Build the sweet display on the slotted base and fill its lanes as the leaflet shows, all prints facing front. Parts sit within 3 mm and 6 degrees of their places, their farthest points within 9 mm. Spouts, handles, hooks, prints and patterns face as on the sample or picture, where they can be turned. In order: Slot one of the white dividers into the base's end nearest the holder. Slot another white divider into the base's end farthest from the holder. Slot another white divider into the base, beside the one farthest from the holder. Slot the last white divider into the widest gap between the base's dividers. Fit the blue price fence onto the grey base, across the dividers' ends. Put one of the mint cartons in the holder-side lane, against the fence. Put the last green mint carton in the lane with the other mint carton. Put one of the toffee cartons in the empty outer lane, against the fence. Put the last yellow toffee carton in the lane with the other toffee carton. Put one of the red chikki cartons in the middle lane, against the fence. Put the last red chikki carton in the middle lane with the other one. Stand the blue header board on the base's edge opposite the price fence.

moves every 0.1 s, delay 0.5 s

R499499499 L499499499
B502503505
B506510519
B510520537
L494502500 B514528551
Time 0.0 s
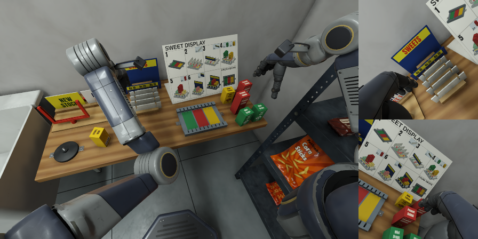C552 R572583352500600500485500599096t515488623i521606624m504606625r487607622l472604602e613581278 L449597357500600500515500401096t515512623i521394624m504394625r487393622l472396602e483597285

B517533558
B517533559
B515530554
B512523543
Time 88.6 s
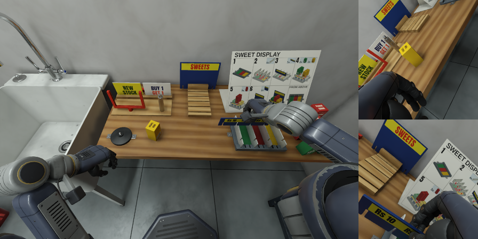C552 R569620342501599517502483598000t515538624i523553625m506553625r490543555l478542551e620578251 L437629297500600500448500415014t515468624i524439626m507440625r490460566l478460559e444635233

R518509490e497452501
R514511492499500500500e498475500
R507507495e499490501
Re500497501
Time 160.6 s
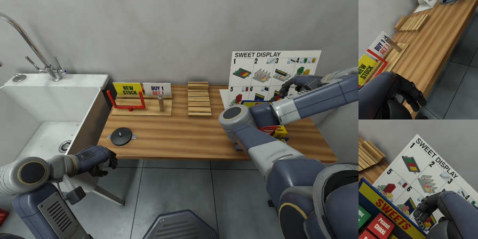C552 R601599346502599510490490599050t514514624i523579626m507580626r490541565l478539559e543589319 L437630297500600500448500415014t515468624i524439626m507440625r490460566l478460559e444635232

R520500479500492499500e528481491
R511500487500495499500e516491494
hold
hold
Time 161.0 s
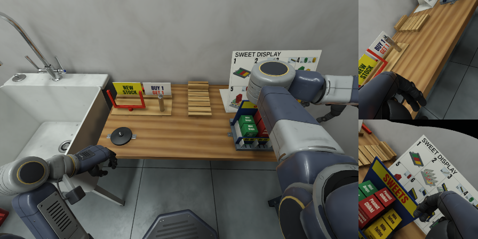C552 R616598331500599511472489595050t514514624i524579626m507580626r490540566l478539559e558558324 L437629297500600500448500415014t515468624i524439626m507440625r490460566l478460559e444635232

R499499499
hold
hold
hold
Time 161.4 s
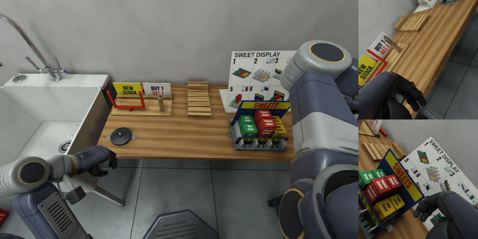C552 R625599322499599511460490591050t514514624i524579626m507580626r490540566l478539559e571548320 L437630297500600500448500415014t515468624i524439626m507440625r490460566l478460559e444635233

hold
hold
hold
hold
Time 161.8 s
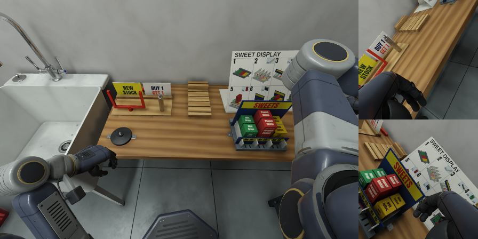C552 R626599322499599510460490591050t514514624i524579626m507580626r490540566l478539559e571548320 L437629297500600500448500415014t515468624i524439626m507440625r490460566l478460559e444635232

hold
hold
hold
hold
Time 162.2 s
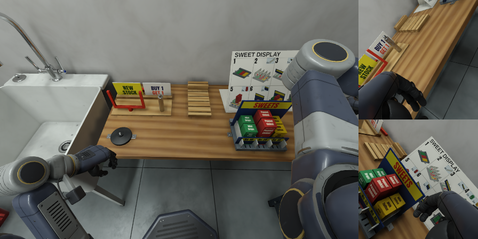C552 R626599322499599510460490591050t514514624i524579626m507580626r490540566l478539559e571548320 L437629297500600500448500415014t515468624i524439626m507440625r490460566l478460559e444635232

hold
hold
hold
hold
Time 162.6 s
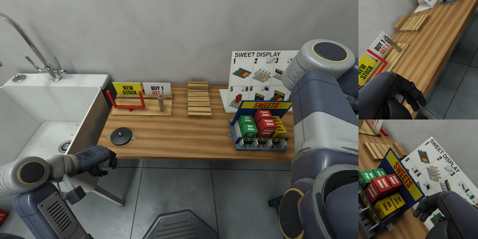C552 R626599322499599510460490591050t514514624i524579626m507580626r490540566l478539559e571548320 L437629297500600500448500415014t515468624i524439626m507440625r490460566l478460559e444635232

done
